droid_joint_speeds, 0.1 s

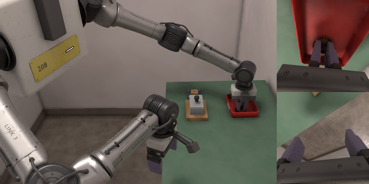R joints 55 20 -75 102 58 -98 76, 448 -24 171, 0 0 -100, 0 -100 0, 94. L joints 47 41 -58 44 67 -69 111, 571 498 28, 0 0 -100, 92 39 0, 13. Torso joints 462. Camera 724 -558 808, -45 70 -55, 87 48 -9

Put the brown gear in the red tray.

[0.00, 0.00, 0.00, 0.00, 0.00, 0.00, 0.00, 0.00, 0.00, 0.00, 0.00, 0.00, 0.00, 0.00, 0.00, 1.00, 0.000]
